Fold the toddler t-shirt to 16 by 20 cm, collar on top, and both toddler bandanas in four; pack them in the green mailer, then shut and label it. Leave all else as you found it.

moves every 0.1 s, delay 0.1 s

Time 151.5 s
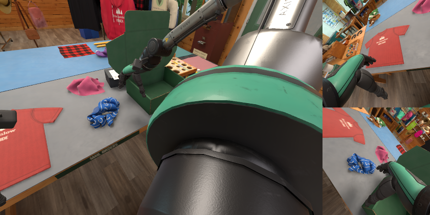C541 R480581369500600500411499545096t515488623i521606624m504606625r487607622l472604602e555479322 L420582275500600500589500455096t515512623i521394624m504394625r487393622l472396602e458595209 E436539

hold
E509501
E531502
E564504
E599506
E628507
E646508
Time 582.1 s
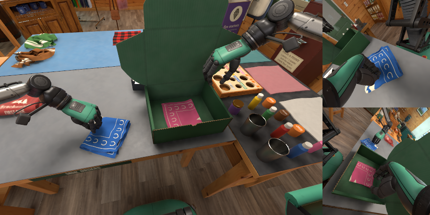C549 R557569347500600500400500502027t515526624i521568625m504568625r488568622l473570609e621527276 L439612321502600499401502514000t514455622i521450626m504453624r488453622l472451609e386538254 E489543

R533483496500514500500 L502485499
R534486496499516500500 L502485499
R534487497499516500500 L503486500
R534489497500515499500 L503487500t501496498i498505498m500501500
R532491497500514499500 L503488500t500504501i499501500m499498501
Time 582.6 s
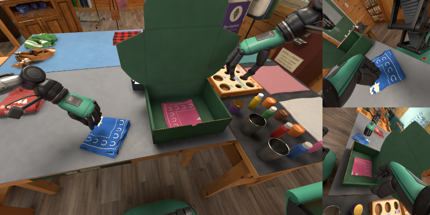C549 R574562345499600500404499528027t515526624i521568625m504568625r488568622l473570609e627528264 L440605320502600499401502514000t514455622i522450625m504452624r488449622l472447609e385535254 E489543

R529493497500513500500 L503489500
R526496497500511500500 L503490500
R521498498500508500500 L503492500
R512499499
Lm500501500
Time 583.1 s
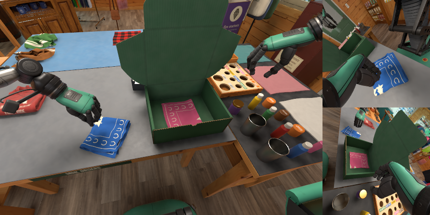C549 R587559344499600500411499545027t515526624i521568625m504568625r488568622l473570609e629528256 L442600320502600499401502514000t514459623i522450626m503450625r488449622l472447609e385534254 E489543

hold
hold
hold
R500499499500501500500 L499502500t501502500i500498500m500498500r500498500l500498500
L498505501t501510501i501489501m500491501r500491500l498490501
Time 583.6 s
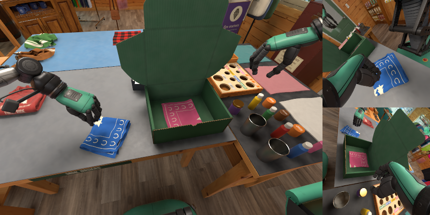C549 R587559344500600500411500545027t515526624i521568625m504568625r488568622l473570609e629528256 L442600320502600499401502514000t513459623i522450626m503450625r488449622l472447609e385534253 E489543

L497508502t501517501i502481501m500485500r500480501l500485501e501500502
L497510502500500499500t501517501i500480500m501482500r500485500l501483500e501501501
L497512503m501486499r500491499e502503502
R500500500 L497513502500500498500i498494499r500495499l501493499
L497513501t500501500m500497500
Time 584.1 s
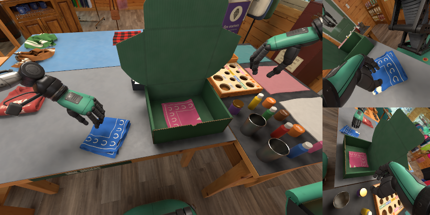C549 R587559344500600500411500546027t515526624i521568625m504568625r488568622l473570609e629528256 L440606322504600499401504514034t515478624i522428626m504429625r487430621l472427610e386536255 E489543

L498514500500500499500
L499514501
L500515500
L500514500
L500514500
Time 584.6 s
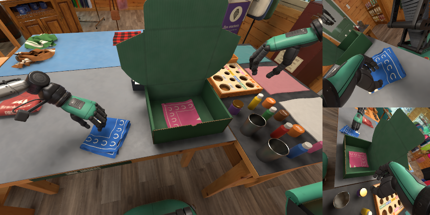C549 R587559344500600500411500546027t515526624i521568625m504568625r488568622l473570609e629528256 L440613322505600499401505514035t515478624i521428626m504428625r487428621l473425609e387539256 E489543

L500512500
L500511500
L500510499
L500508500
L500504500
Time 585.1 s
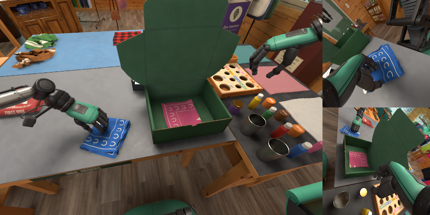C549 R587559344500600500411500546027t515526624i521568625m504568625r488568622l473570609e629528256 L440619322505600499401505514035t515478624i521428626m504428625r487428621l473425609e388542256 E489543

hold
hold
hold
L501503500500500500500t500496501i500505500m500505500r500505500l500505500
L503503499500500501500
L504503499t500495500i500506500m500505500r500505500l500505500
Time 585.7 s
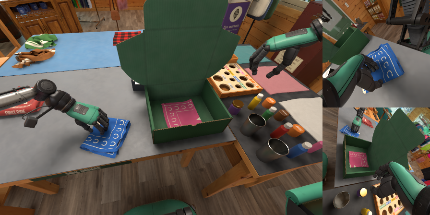C549 R587559344500600500411500546027t515526624i521568625m504568625r488568622l473570609e629528257 L440619322503600500401503514030t515477625i521432626m504432625r487432621l472430609e388542257 E489543

L504503499t500494500i500506500m500505500r500505500l500505500
L504503499t500493500i500506500m500505500r500505500l500505500e501498502
L504503499i500506500m500505500r500505500l500505500
L504503498t500493500i500506500m500505500r500505500l500505500
L504503498t501493499i500506500m500505500r500505500l500505500
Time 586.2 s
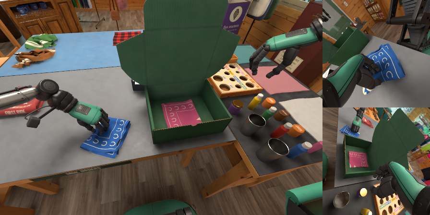C549 R587559344500600500411500546027t515526624i521568625m504568625r488568622l473570609e629528256 L442619322503600500401503514015t514470625i521441626m504440625r487440622l472437609e388541257 E489543

L504503499t501492500i500506500m500505500r500505500l500505500
L504503499499500498500t501493500i500507500m500505500r500505500l500505500
L504503499t500496499i500507499m500505499r500505500l500505500
L503504498t500499499i500509498m500506500r500505500l500505500
L503504498m500505500r500505500l500506500
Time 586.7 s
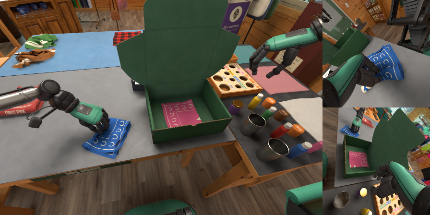C549 R587559344500600500411500546027t515526624i521568625m504568625r488568622l473570609e629528256 L443619322504600499401504514005t514467625i521448626m504447625r487447622l472444609e388541258 E489543

Lm500505500r500505500l500506500
L501503499t501495499i500502499m500501499r500505500l501505500
Lt502487497i499505498m500502499
Lt502479494i499509497m500504498
Lt503475491i499510495m501506497
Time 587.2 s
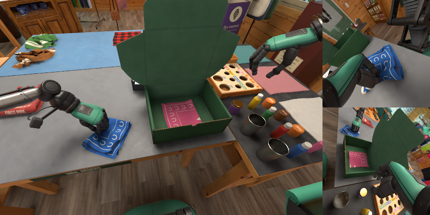C549 R587559344500600500411500546027t515526624i521568625m504568625r488568622l473570609e629528256 L444619322504600499401504514002t514468625i521452625m504450625r487452622l473451609e388541258 E489543

Lt503475491i499511495
hold
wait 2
L500498499
L501492498
L502485499
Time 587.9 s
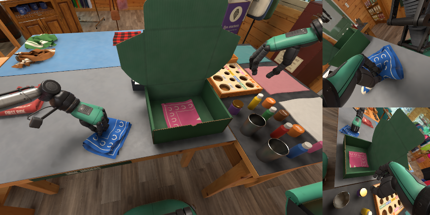C549 R587559344500600500411500546027t515526624i521568625m504568625r488568622l473570609e629528256 L444617321505600499401505514001t516466625i524451625m505450625r487452622l473451609e388541257 E489543

L503480499
L503477500
L504476500
L504477500e498489499
L504479500
